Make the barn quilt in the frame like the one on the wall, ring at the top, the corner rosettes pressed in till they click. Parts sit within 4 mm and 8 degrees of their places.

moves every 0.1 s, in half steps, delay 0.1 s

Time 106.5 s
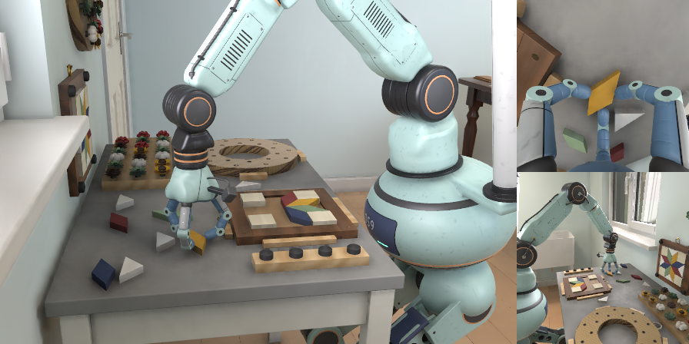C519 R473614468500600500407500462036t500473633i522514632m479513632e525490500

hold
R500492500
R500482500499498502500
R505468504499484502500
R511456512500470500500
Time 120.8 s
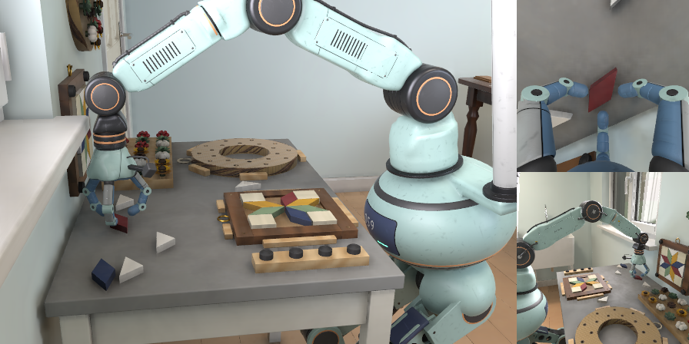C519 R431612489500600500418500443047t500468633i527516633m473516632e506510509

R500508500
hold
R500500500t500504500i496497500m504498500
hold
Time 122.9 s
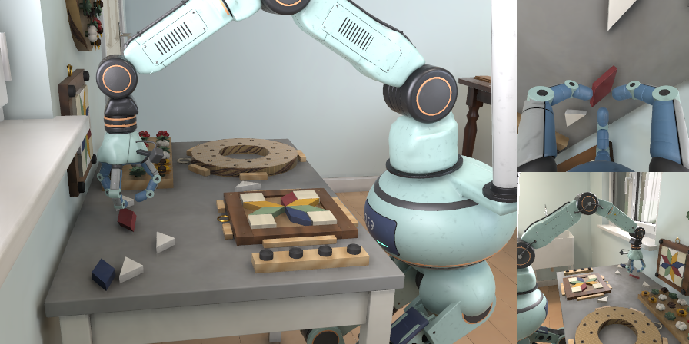C519 R442602489499600500409499458031t500476631i520511631m480511631e515496510

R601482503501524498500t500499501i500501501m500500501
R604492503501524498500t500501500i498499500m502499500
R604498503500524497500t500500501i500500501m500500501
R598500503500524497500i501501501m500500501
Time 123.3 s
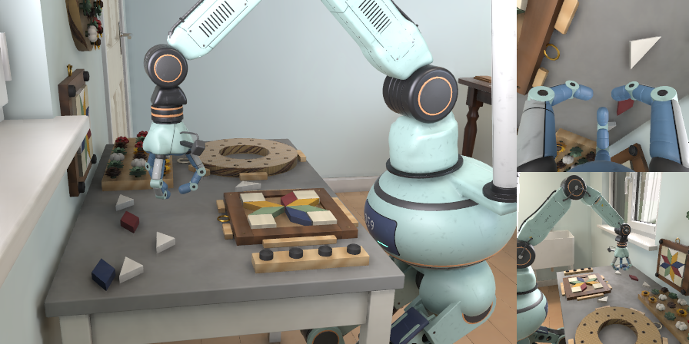C519 R464599490499600500403499476028t500477632i519510631m481511631e529482511

R560500502
hold
hold
R480500501500496500500t500497500i503502500m496502500
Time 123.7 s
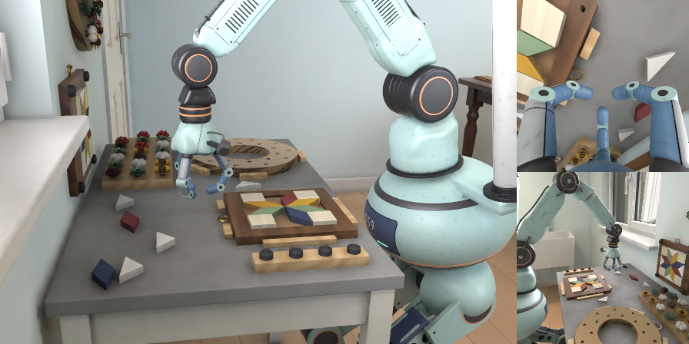C519 R472599490500600500402500482030t500477632i520512632m480511632e533479512

R459500501500492500500t500492500i508504500m492505500
R431500500500488500500i507504500
R411502499500488500500
R409512500500490500500t500498500
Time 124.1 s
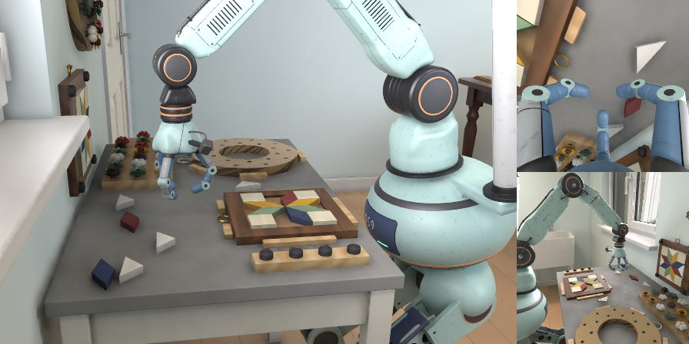C519 R461599490500600500403500475045t500470632i526515632m474515632e528483511

R414524501500490500500
R416534501499488502500
R423538499499488502500
R449540501500490503500
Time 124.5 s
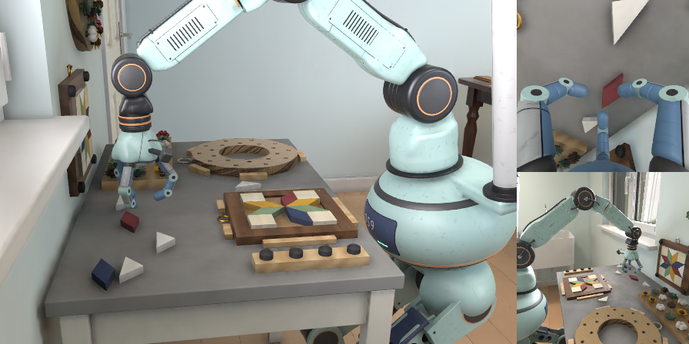C519 R442605491501600500406501467047t500468632i527516632m472516632e515496510

R476538500500490503500
R493522502
R497506500
hold
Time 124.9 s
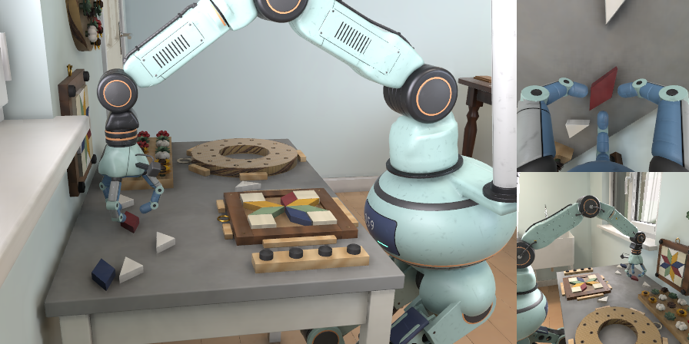C519 R436611491500600500408500462047t500468632i527516632m472516632e509505509

hold
R500506500
R500514500
R498516499500498500500
R498514499
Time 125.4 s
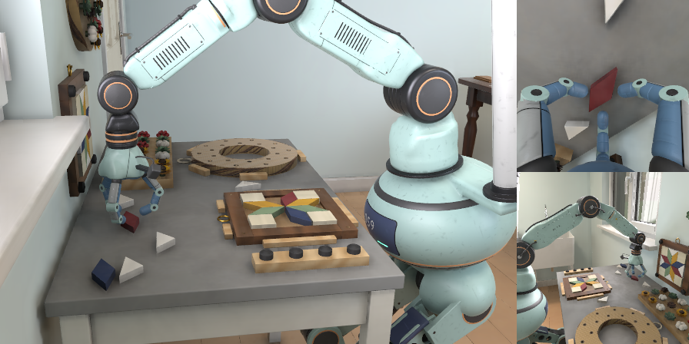C519 R436613491500600500408500462047t500468632i527516632m472516632e509506509

R500508500500500500500
hold
hold
Rt500504500i496498500m504498500
hold
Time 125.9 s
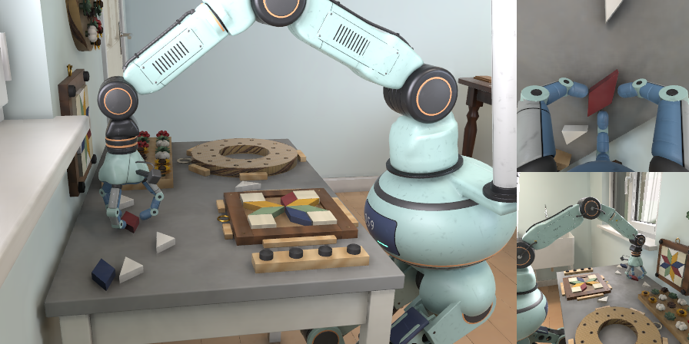C519 R436614491500600500408500461047t500468632i527516632m472516632e508507509

Ri496498500m504498500
Rt500506500i496497500m504498500
Ri496497500m504498500
Rt500501500i499499500m501499500
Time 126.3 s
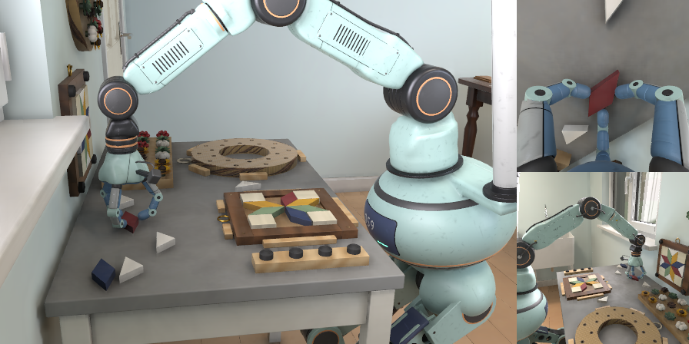C519 R436614491500600500408500461038t500473633i523514633m477514633e508507509

Rt500502498i496497497m503497497
Rm503497497
Rt500504498m504497498
Ri497497499
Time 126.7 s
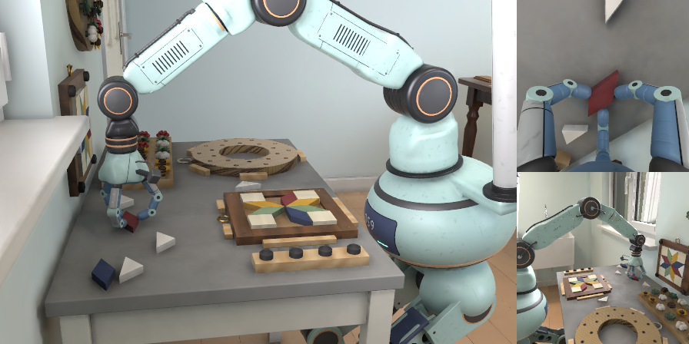C519 R436614491500600500408500461036t500473632i522514632m478514632e508507509

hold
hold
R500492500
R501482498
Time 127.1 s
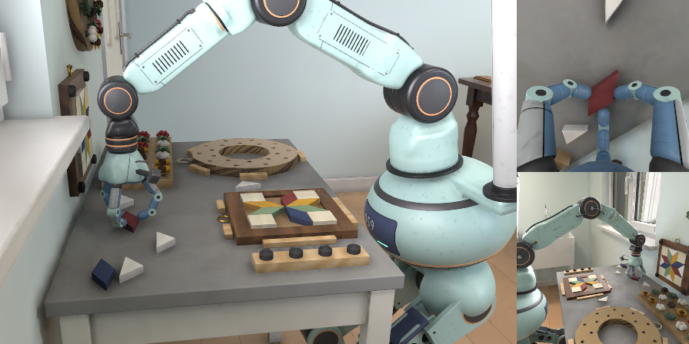C519 R436614491500600500408500461036t500473633i522514633m479514632e509506509

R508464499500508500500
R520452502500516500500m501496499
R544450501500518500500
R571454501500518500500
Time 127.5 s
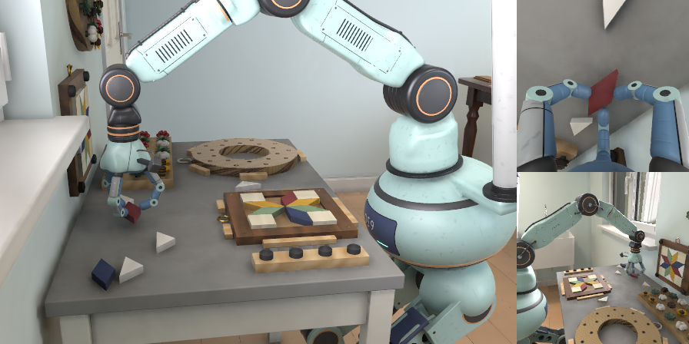C519 R439606491500600500405500469033t500475632i521512632m479512632e514498510

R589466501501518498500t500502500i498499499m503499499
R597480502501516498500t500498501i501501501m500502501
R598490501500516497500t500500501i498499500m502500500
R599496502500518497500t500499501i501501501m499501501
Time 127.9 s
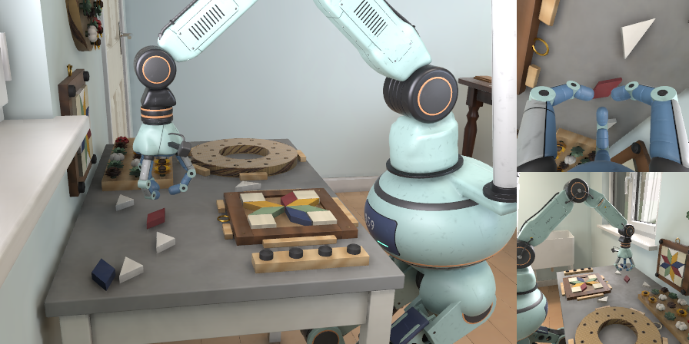C519 R459599491499600500402499481029t500476632i519511632m480511631e528483512

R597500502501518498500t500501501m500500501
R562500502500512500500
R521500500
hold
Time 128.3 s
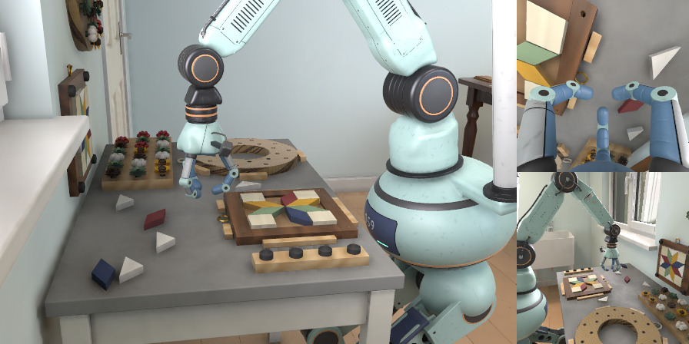C519 R476599491499600500400499492030t500477633i520512632m480511632e536477513

R500500500500500500500t500499500i501501501m499501500
R490500502500506500500t500491500i508504500m492505500
R475500505500514500500
R452500506500518500500
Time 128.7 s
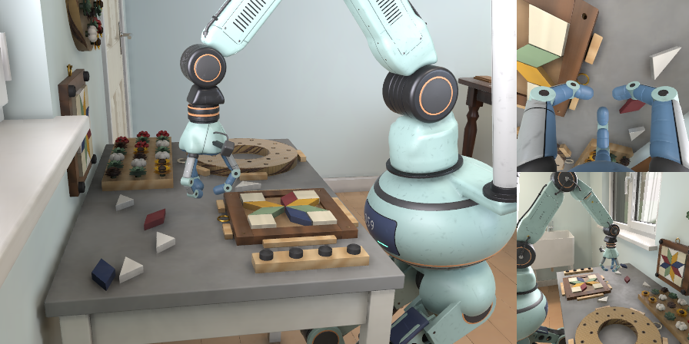C519 R474599491499600500400499495038t500473633i523513632m477513633e534478513

R432500507500520500500i503502500
R427510508500520500500
R427522508500520500500
R434532509500520500500
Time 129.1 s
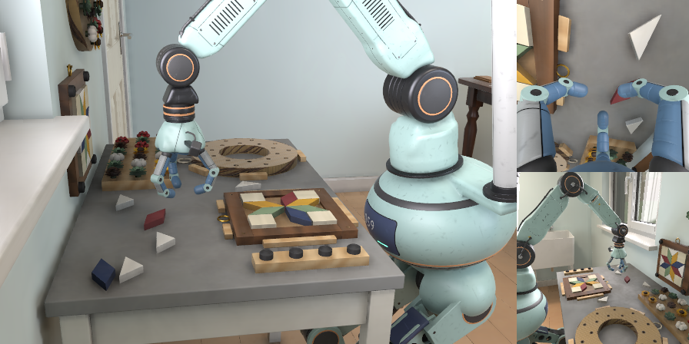C519 R460600493500600500401500510048t500468633i527516632m472516633e524486512

R441538507500522500500
R458540506502520501500
R479538503502520501500
R494526500499514502500
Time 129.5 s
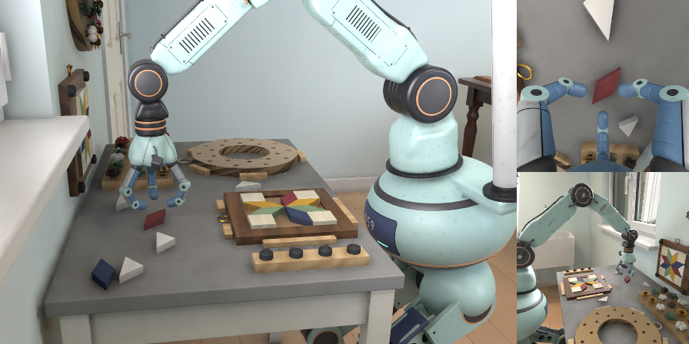C519 R449609494501600501403501526048t500468633i527516632m472516633e516495511

R498510499499506502500
R500502500
hold
hold
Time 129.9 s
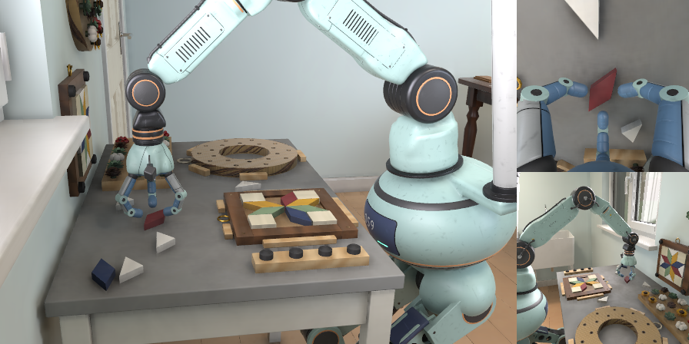C519 R448611494500600500405500530048t500468633i527516632m472516633e515496511

R499502502
R500508503
R500514503
R500516500
R500510500
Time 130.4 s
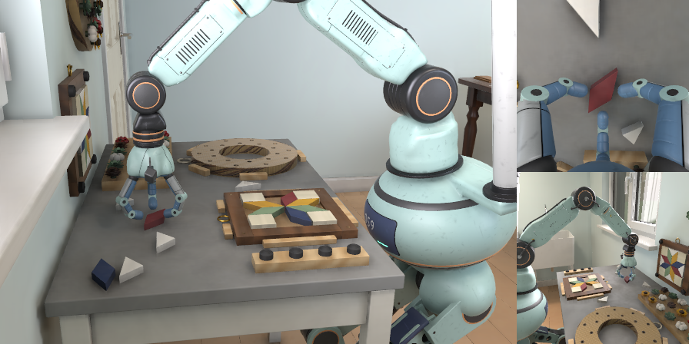C519 R448613495500600500405500530048t500468633i527516632m472516633e514497511

R500504500
hold
Rt500505500i496498501m504497500
hold
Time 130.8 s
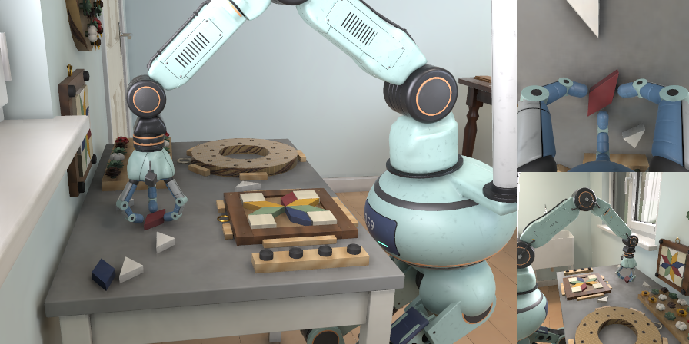C519 R448614495500600500405500530047t500469633i527516632m473516633e514497511

Ri496498500m504497500
Rt500506500i495497500m505498500
Rt500501499i499499499m501500499
Rt500503498i497498498m503498498
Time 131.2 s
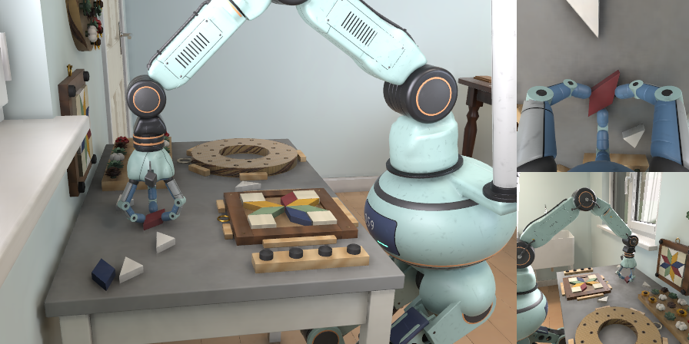C519 R448614495500600500405500530038t500474633i523514633m477514633e514497511

Rt500503498i496497497m503497498
hold
hold
R500492500i498497499
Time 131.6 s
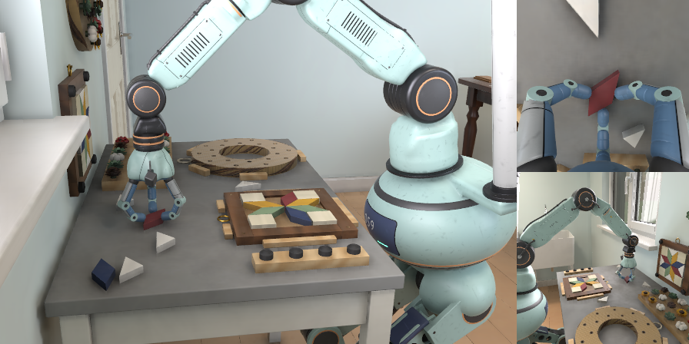C519 R448614495500600500405500530036t500474632i522514632m478514632e514497511

R500482500
R507464501
R520452499500498500500
R545450497500496500500
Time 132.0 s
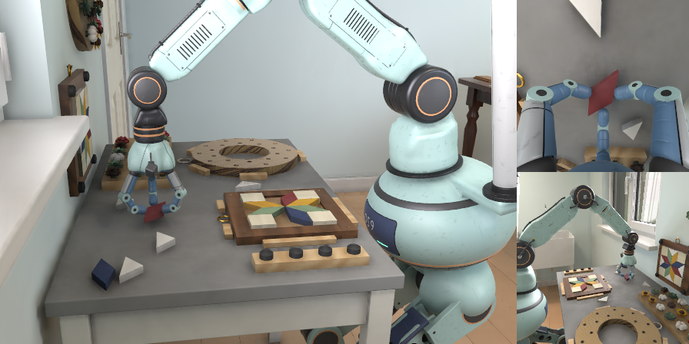C519 R449608495500600500405500530036t500473633i522514632m478514632e516495512

R569454497
R586466496501498498500
R595480495501496498500
R596492496
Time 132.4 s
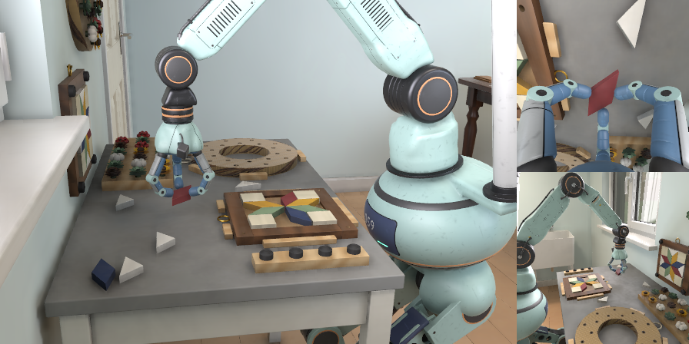C519 R468600494499600500404499527036t500473633i522514632m478514632e531480513

R596496496500496500500
R597498495
R599500496500496497500
R597504495
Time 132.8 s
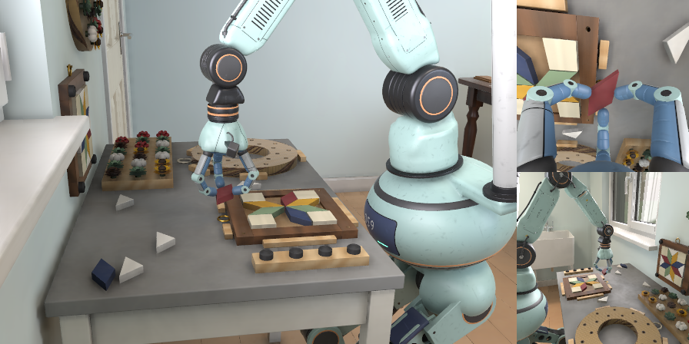C519 R490599493499600500403499524036t500473633i522514632m478514632e544471515

R595508495500498497500
R588512497501496498500i499497499m501497499
R576518498
R552524498498496499500
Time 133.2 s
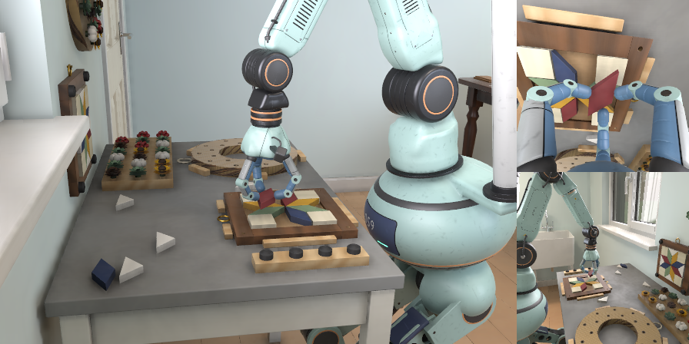C519 R507601492499600501402499522036t500473633i522514632m478513632e551468516

R530526499498496499500
R514516499
hold
R500500500
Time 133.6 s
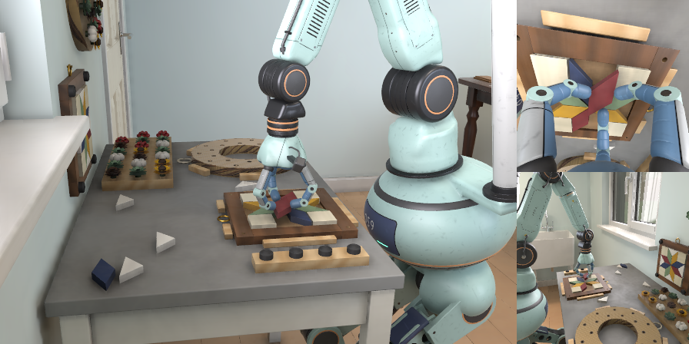C519 R513605492500600500402500520036t500473633i522514632m478513632e551468515

hold
hold
R497508500498500496500
R494514500497500492500
R496514499
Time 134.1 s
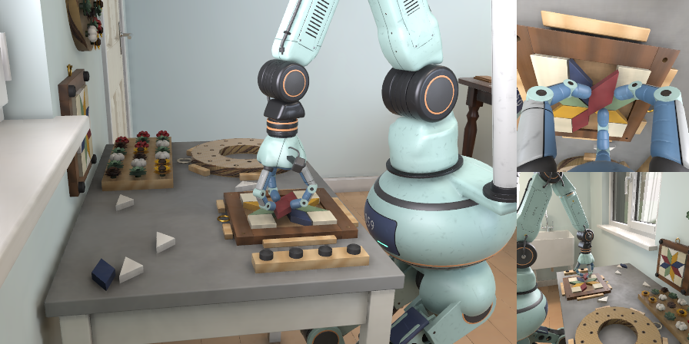C519 R513606492501600500402501520036t500473633i522514632m478513632e550468514

R498512499
R502508501
R502506501t500504498i500497500
R500506500
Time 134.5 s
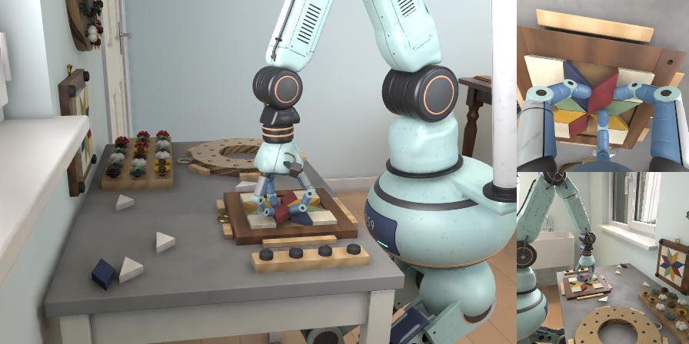C519 R513609492504600499402504520036t500473633i522514632m478513632e547470513

R500506500
hold
Rt500503498i499498499m500498499
Rt500501500i500499500m500499500
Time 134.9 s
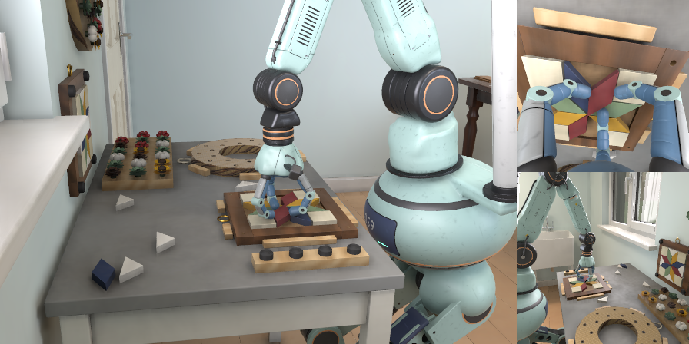C519 R513610492503600499402504520037t500473633i522513633m478513632e546470513

Rt500499500i501501500m499501500
Rt500496500i503502500m497502500
Rt500497500
hold
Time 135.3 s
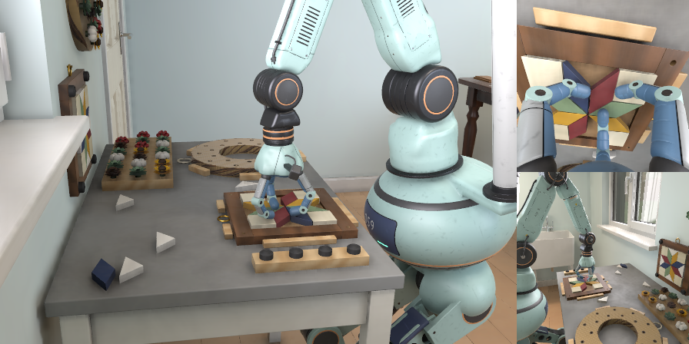C519 R513610492503600499402504520042t500470633i524515633m476514632e546470513

hold
Ri501500500
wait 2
R500492500
R497482497500502500500t500502499
R483472493502512501500t500504498i497498498m503498499
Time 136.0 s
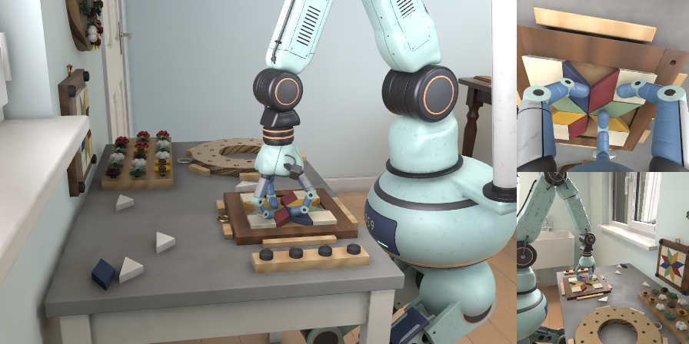C519 R513609492503600499402504521044t500470633i526515633m475515632e548470514

R465470485502520501500t500503500i497498500m502498501
R440476474502524501500t500502499i497498499m502498499
R420484464502524501500t500501501i499499501m501499501
R410490461502524501500t500502499i498499499m502499499
